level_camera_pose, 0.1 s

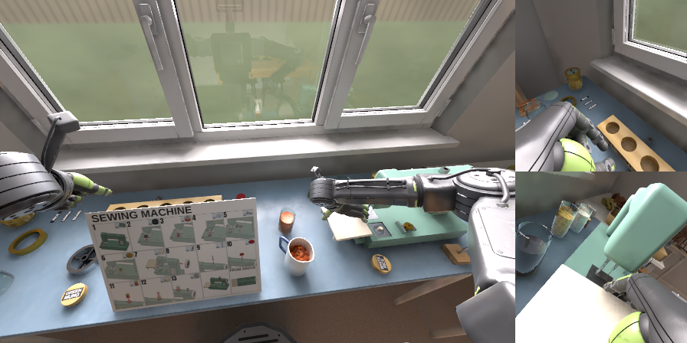R 310 553 370, 14 98 10, 98 -15 11, 96, tips 15 -20 119, 21 110 122, 4 109 124, -12 109 121, -28 101 104. L -365 313 275, 12 86 49, 97 0 -23, 2, tips 15 -34 124, 16 -60 125, 7 -43 74, -10 -40 66, -21 -39 59. Base. Camera 635, 0 68 74, 100 0 0
R577638342514598510598485511096t500500500i500500500m500500500r500500500l500500500 L409578319512586549597500477002t500500500i500500500m500500500r500500500l500500500 B500500500

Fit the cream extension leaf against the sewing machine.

R577639342t497522505i498480506m500492501r501491502 Lt501500500i500499500
